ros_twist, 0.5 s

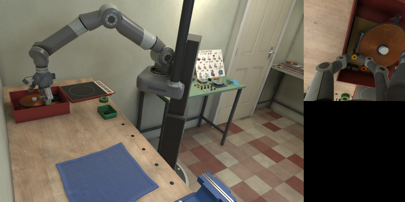R 609 380 971, 0 0 -100, 89 -46 0, 21, tips 0 -23 176, 30 126 155, 0 21 178, -30 126 155. Base. Camera -201 1317 1615, 19 -87 -46, -96 -27 12

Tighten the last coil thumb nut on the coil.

twist: {linear: {x: 0.000, y: 0.000, z: 0.001}, angular: {x: 0.00, y: 0.00, z: 2.06}}
gripper: {position: 0.020}
thumb: {thumb_x: 0.000, thumb_y: 0.000, thumb_z: 0.000}
index: {index_x: 0.000, index_y: 0.000, index_z: 0.000}
middle: {middle_x: 0.000, middle_y: 0.000, middle_z: 0.000}
ring: {ring_x: 0.000, ring_y: 0.000, ring_z: 0.000}
cmd_vel: {linear: {x: 0.000, y: 0.000}, angular: {z: 0.000}}
